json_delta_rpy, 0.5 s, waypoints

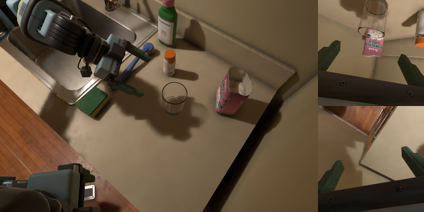R 431 -24 268, 0 0 -100, 0 100 0, 110. L 535 312 165, 79 -21 -58, 25 97 0, 110. Camera 547 -14 611, 5 45 -89, 99 -11 0

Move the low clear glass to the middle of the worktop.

{"right": {"position": {"x": 0.2, "y": 0.1, "z": 0.1}}, "left": {"position": {"x": -6.8, "y": 1.0, "z": 29.9}, "rotation": {"roll": 0.0, "pitch": 0.1, "yaw": -0.1}}}
